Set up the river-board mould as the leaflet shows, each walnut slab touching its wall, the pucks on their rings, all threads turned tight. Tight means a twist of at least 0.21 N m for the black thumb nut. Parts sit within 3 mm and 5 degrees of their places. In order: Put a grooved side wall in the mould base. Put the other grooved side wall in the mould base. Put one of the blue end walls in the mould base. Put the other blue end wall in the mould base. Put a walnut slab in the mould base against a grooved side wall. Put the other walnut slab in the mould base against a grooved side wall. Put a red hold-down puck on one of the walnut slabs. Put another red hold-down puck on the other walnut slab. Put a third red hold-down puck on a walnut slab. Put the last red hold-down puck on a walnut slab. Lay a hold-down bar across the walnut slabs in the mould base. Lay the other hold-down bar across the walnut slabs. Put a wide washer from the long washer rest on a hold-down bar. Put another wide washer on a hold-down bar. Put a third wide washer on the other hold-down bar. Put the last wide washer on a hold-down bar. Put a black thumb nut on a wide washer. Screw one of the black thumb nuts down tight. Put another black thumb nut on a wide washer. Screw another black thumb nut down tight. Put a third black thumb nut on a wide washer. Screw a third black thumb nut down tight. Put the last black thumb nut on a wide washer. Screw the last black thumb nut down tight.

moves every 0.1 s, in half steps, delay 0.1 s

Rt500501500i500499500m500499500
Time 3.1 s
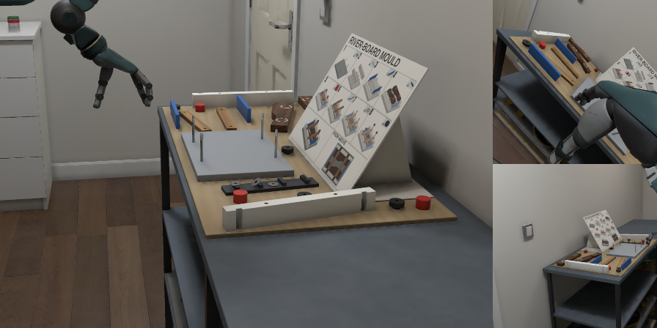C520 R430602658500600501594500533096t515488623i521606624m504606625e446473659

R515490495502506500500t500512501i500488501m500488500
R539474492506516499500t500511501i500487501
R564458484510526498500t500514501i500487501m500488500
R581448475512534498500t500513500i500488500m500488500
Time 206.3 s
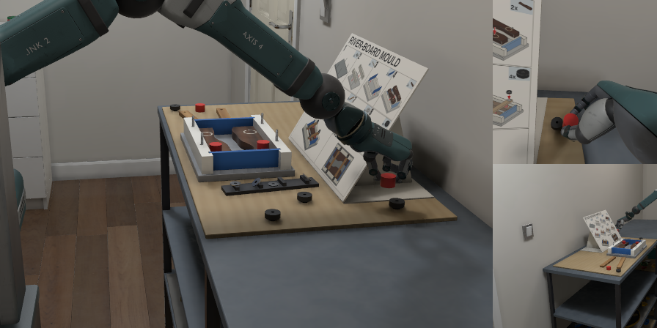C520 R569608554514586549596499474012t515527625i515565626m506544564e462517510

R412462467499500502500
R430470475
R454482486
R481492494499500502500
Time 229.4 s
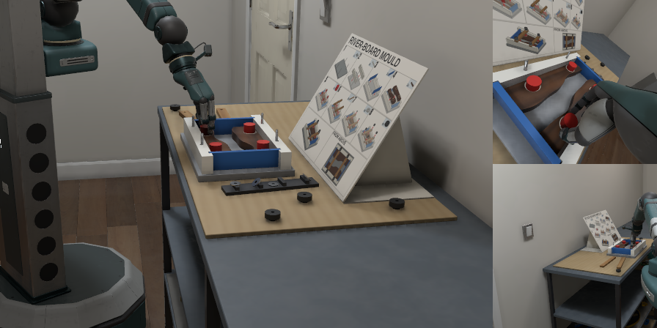C520 R481613650511599513543507410020t516522625i515571626m507544574e408525731

R500448500
R500454500
R500460500
R500478500
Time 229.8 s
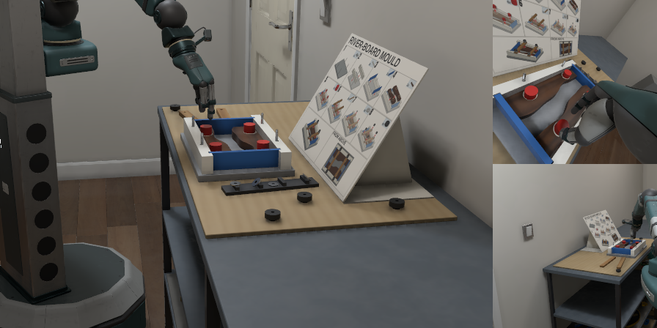C520 R481604650511599513543507410020t516522625i515571626m507544574e407520733

hold
hold
R507502516494490503500t500498500i500502500
R514504534490480504500
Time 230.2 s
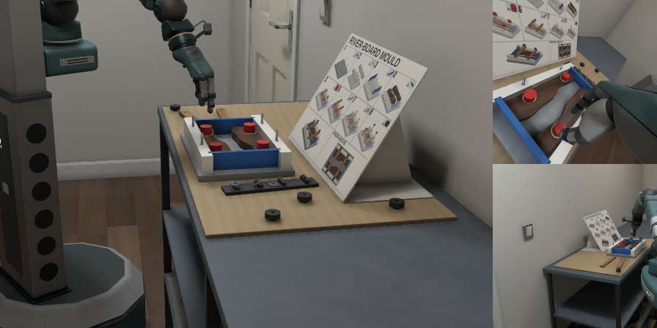C520 R481601650511599513543507410020t516522625i515571626m507544574e407520733

R518506550486472505500
R518508555483468508500
R518508558481466510500
R516508560481466510500
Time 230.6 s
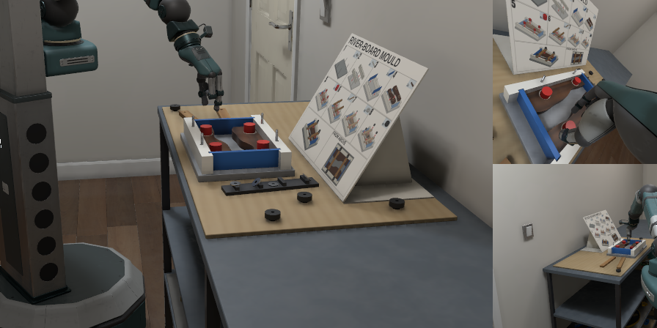C520 R484602658505600505559501419023t516521625i515573626m507544574e407515738

R518510561480466508500
R516510560480466508500
R513510560480468508500
R512510561480468508500
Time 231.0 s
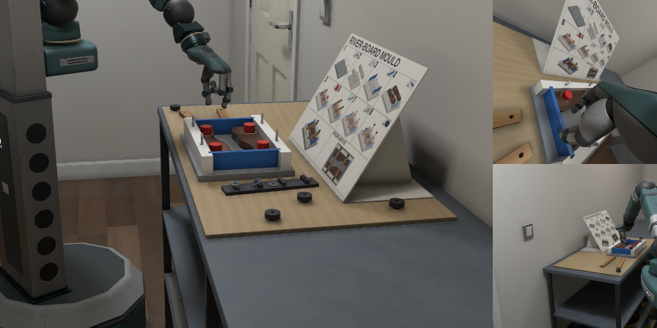C520 R486604670500600491577494436023t516521625i515573626m507544574e407509744

R512510561480468508500
R512510561480468508500
R509510558480468508500
R508510560479468507500
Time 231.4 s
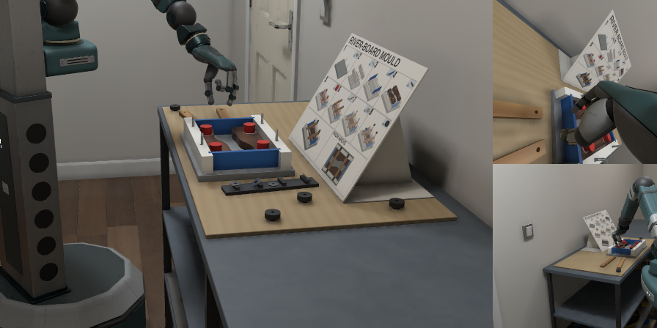C520 R489606681498597476590491457023t516520625i515573626m507544574e408505750

R508510560479468507500
R505512559477468508500
R503512558477468508500
R502512559477470505500
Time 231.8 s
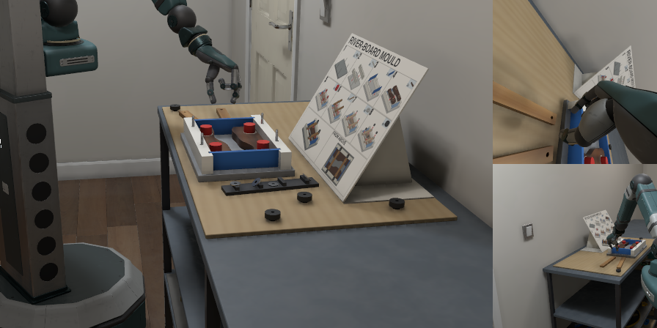C520 R490608693500592460598491480023t516520625i515573626m507544574e408502755

R502510559477470505500
R501510558476470507500
R499512557476470507500
R498514555476472504500
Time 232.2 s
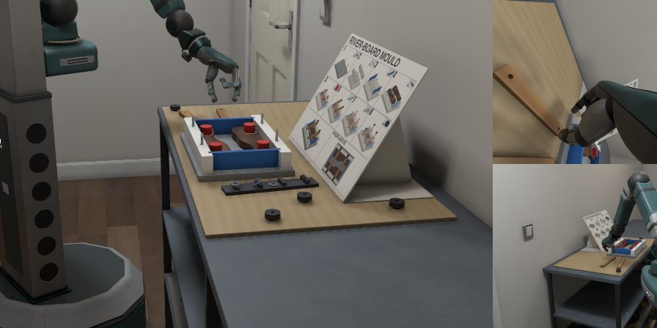C520 R490610704506584446600495503023t516520625i515573626m507544574e408500760

R497510545479476504500
R497506534484482504500
R498504518
R500502508497496500500
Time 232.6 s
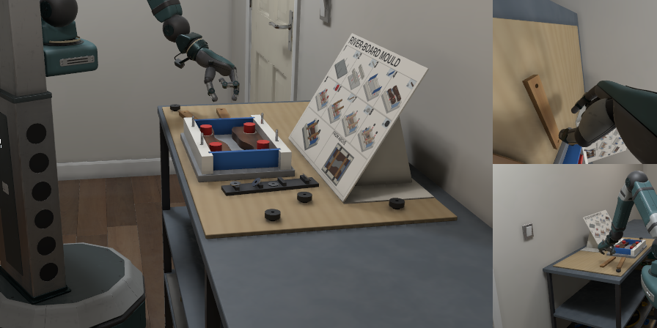C520 R490612713514575435598500521023t516520625i515573626m507544574e409499763

hold
R501500501500500500500
R501504499
R503522489501502501500
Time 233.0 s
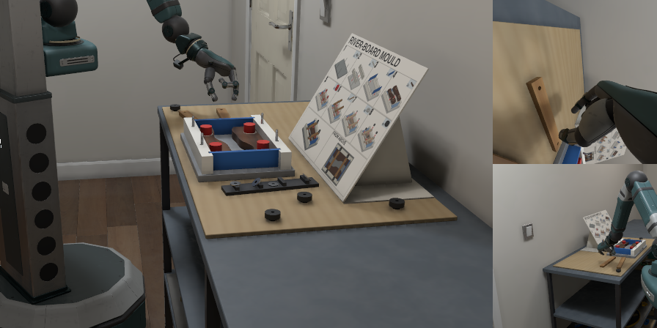C520 R490612714515574435597500523023t516520625i515573626m507544574e409499764

R506540477500504500500
R506548477501504499500
R506546483
R502538490500502500500
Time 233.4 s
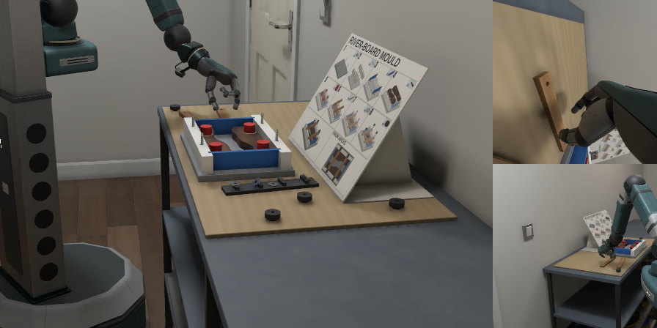C520 R491619711514575435598500521023t516520625i515573626m507544574e413504760

R500530497
R500518500
hold
hold
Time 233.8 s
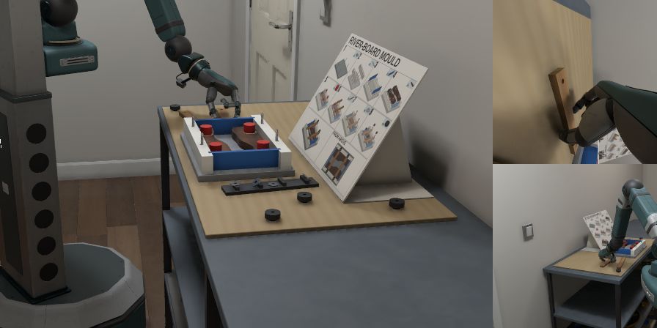C520 R491625709513575435598500520023t515520625i515573626m507544574e417508758

Rt500506500i500493500
hold
Rt500506500i500493500
Rt500506499i500492499
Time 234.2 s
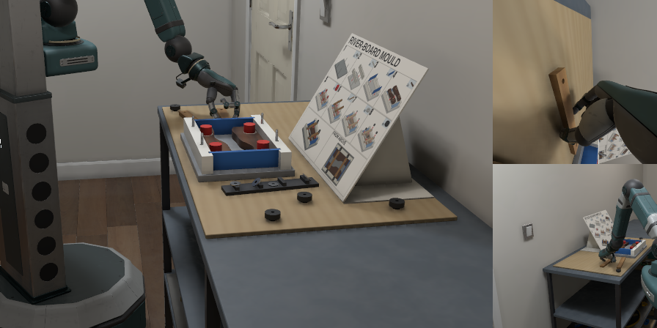C520 R491625709513575435598500520018t515524625i515569626m507544574e417508758

Rt500506499i500492499
Ri501492500
Rt501503500i501495499
Rt501507498i501492497m500500498
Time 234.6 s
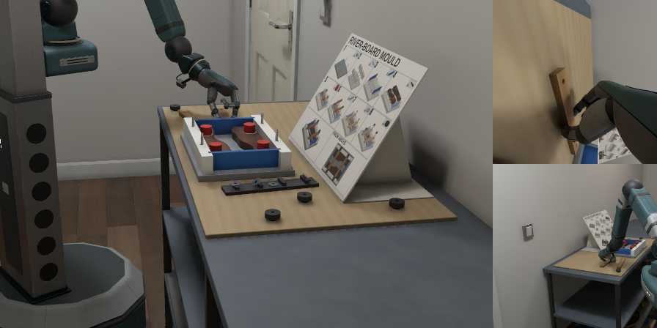C520 R491625709514575435598500520012t514527624i515565626m507544574e417508758

Rt502511497i502489496m500500497
hold
Rt501510498i501491498m500500497
Rt501507499i501494499m500500497
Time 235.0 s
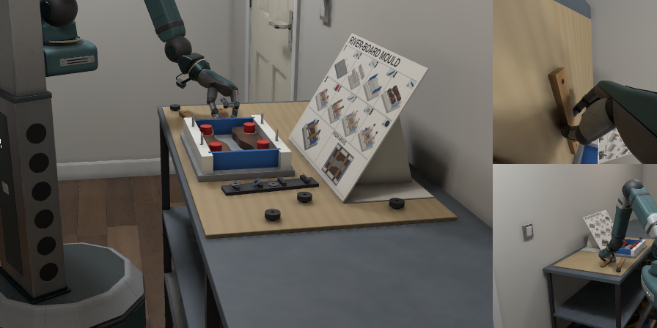C520 R491625709513575435598500520011t515527624i515563625m507544571e417508758

Rt501505499i501495499m500500497
Rm500500497
Rt501506499
R500498500t501508498i501493498m500500498
R500484500t501510498i501492498m500500497
R503468503t501508498i501493498
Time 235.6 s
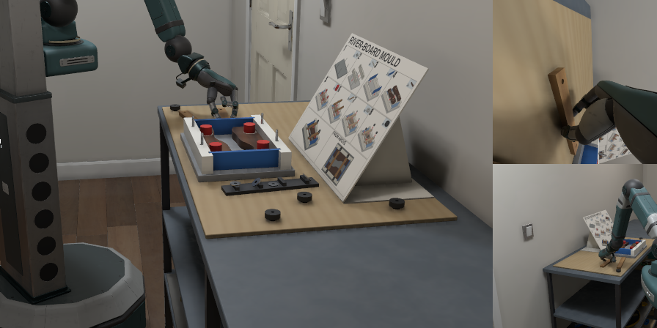C520 R491625709513575435598500520012t515527624i516563626m507544567e417508758

R514456509500498500500t500506499i500495499
R529452519500494500500m499500501
R548444529500492500500
R559438538500490500500m500500502
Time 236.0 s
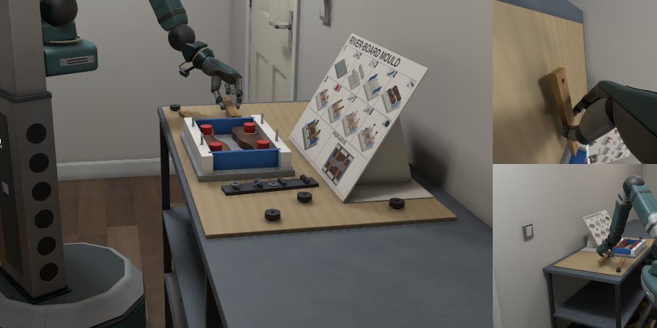C520 R495616712515575435597500523012t515527624i515564626m506544565e414504761

R563434542500488500500
R560440545500488500500
R549450536500490500500
R536464529
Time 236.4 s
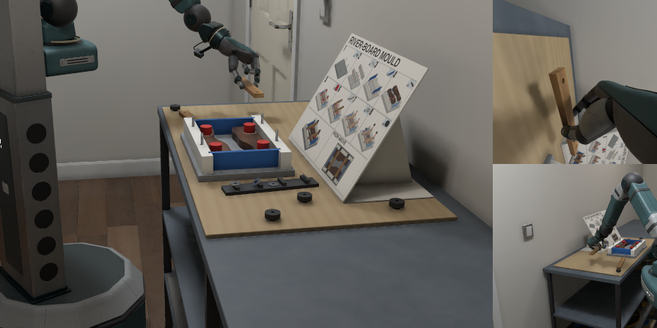C520 R508603720520575437595500530012t515527624i515564626m507544566e413500767

R520480517501496499500
hold
hold
hold
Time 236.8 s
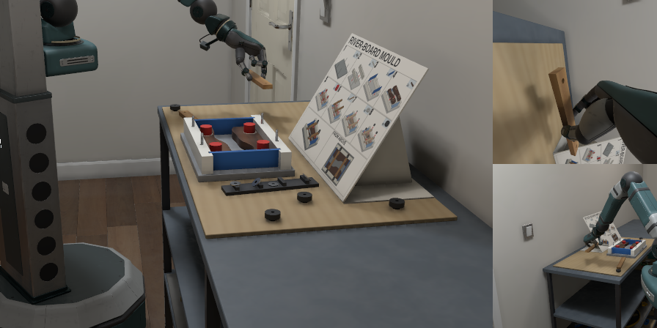C520 R511600723522575437595499532012t515527624i515564626m507544566e412499769

B499500502
B495500507
B489500514
R499498499500500500500 B482500522
B476499530
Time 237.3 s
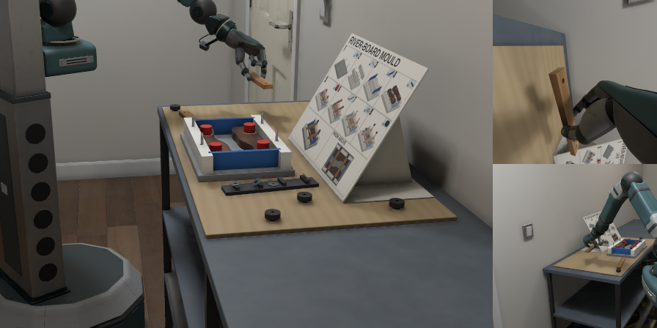C520 R511600725523575438594500534012t515527624i515564626m507544566e411499769

R499500501 B470499538
R500500503 B465499544
B460498550
B455498558
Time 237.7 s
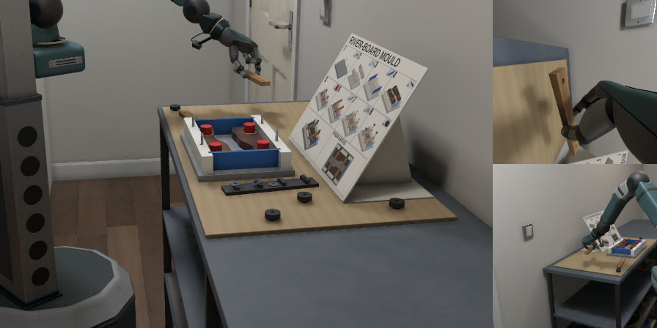C520 R507600734529575440590500544012t515527624i515564626m507544566e403499767

B450497563
B446497567
R498500501 B443496572
B440496576
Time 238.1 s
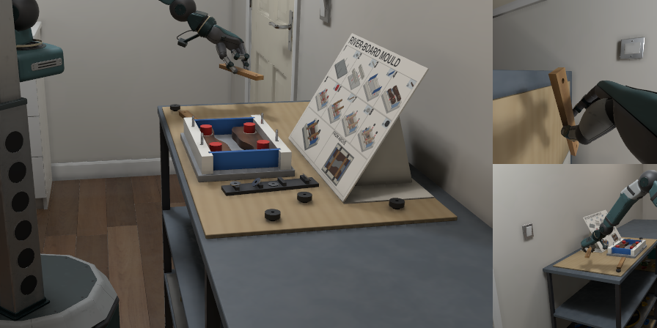C520 R500600746538575446582499557012t515527624i515564626m507544566e391499763

B437495580
B434495583
R500498500 B432494585
B431494586
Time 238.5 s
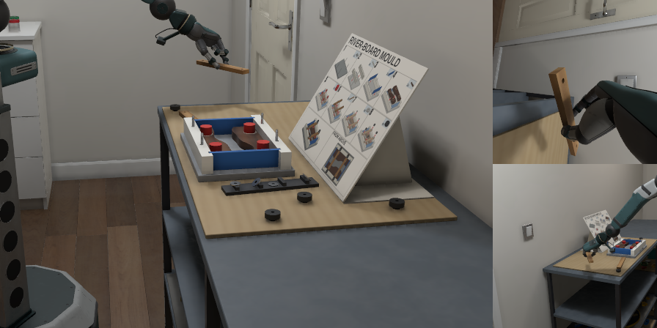C520 R484600765551575457565499576012t515527624i515564626m507544566e375499754

R500500502 B430494586
B430494586
B431494586
B432494585
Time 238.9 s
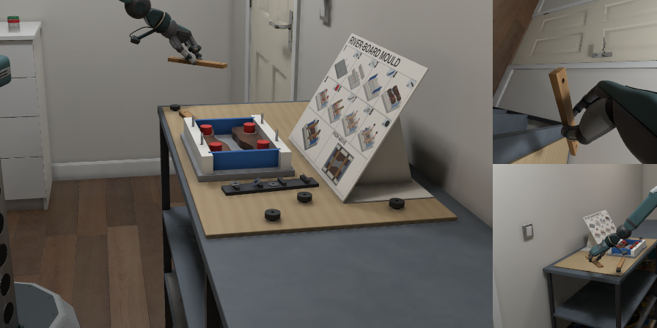C520 R464600778560575471544499590012t515527624i515564626m507544566e362499740

B434494582
B436495579
Rt499505499i501493498 B438495576
B441495572
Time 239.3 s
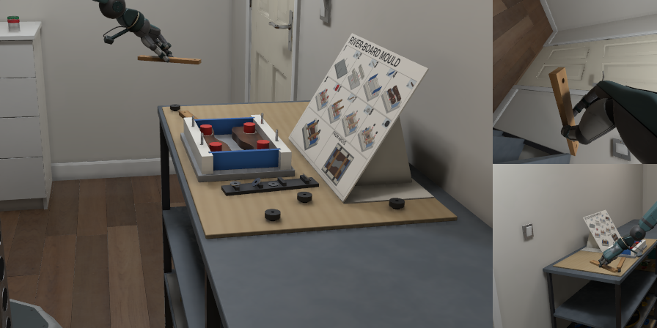C520 R442600786565575487520499598012t515527624i515564626m507544566e352499724

B445496569
B449496563
R502500501t501506498 B454497557
Rt501506499i501494499 B458497551
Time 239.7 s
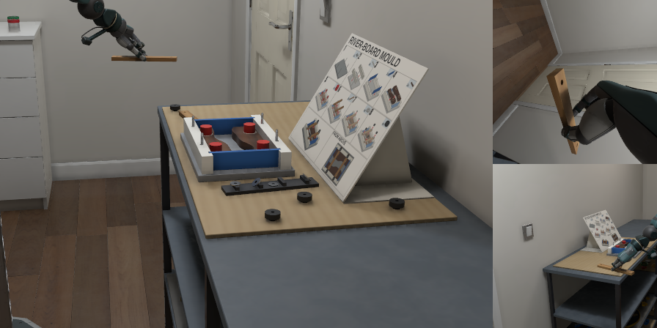C520 R422600787566575501500499600012t514527625i515564626m507544566e347499709

B463497544
R500500500 B469498537
B475498528
B481499520
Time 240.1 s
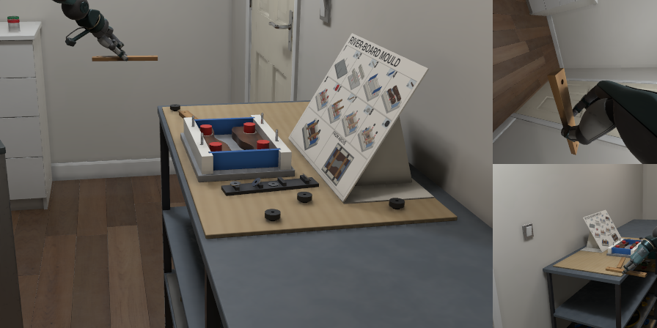C520 R409600787565575510485499599012t514527625i515564626m507544566e346499698

R502502501 B486499514
B492499507
B496499503
B495499500
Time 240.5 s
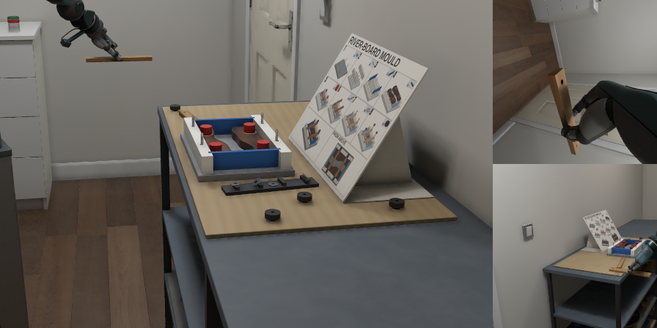C520 R406600785565575513481499598012t514527625i515564626m507544566e346499693

B490499498
B482499494
B475499489
R501498498 B469500484
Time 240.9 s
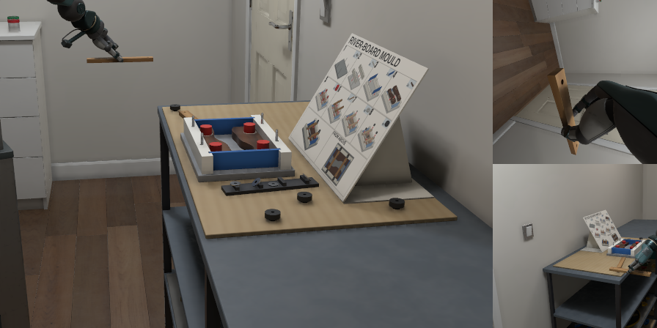C520 R407600782565575513481500598012t514527625i515564626m507544566e348499690

B464500478
B458501476
B452501474
B446502473
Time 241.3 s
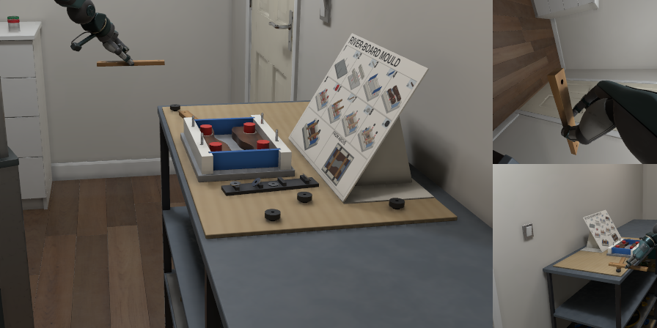C520 R419600767565575511483500599012t514527625i515564626m507544566e358499677

B442502473
R501500498 B438503472
B435503472
B431503472
